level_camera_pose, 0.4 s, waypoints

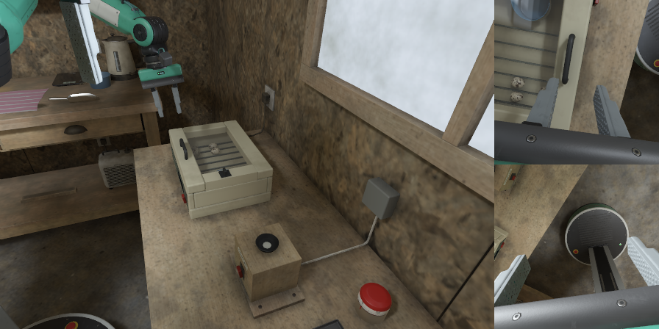R -187 95 253, 0 100 0, -42 0 -91, 110. L -215 352 786, 15 97 -17, -93 8 -35, 40. Camera 610, 1 56 83, 100 -2 0
R453524313500600500458500409110 L446588446515597483407508465040

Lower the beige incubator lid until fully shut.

done
